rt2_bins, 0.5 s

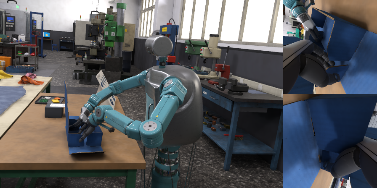R 585 -86 24, 77 2 -64, -6 100 -4, 0, tips 17 44 120, 21 58 123, 4 57 123. L 525 156 49, 54 5 -84, -9 100 0, 22, tips 15 -29 124, 21 -66 125, 4 -65 125. Base. Camera 507 1492 577, -20 -96 -20, -98 18 9

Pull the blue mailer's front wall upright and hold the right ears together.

0 128 128 128 128 128 128 255 128 128 128 128 128 128 128 128 128 124 132 169 119 172 145 114 128 140 128 128 116 128 128 116 128 128 128 128
